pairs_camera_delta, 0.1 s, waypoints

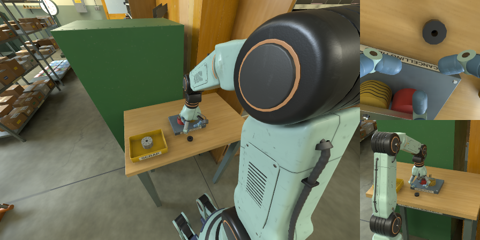R 49 40 633, -2 72 70, -99 8 -11, 44, tips 0 -30 132, 26 15 133, -26 15 132. Camera 525, 0 -72 -70

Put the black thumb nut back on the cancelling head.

position x=+4 y=+48 z=-7 rotation rx=+0.4 ry=-21.7 rz=-22.6 grip=+1 thumb thumb_x=+0 thumb_y=+0 thumb_z=+0 index index_x=+1 index_y=+0 index_z=-1 middle middle_x=-1 middle_y=+1 middle_z=+0
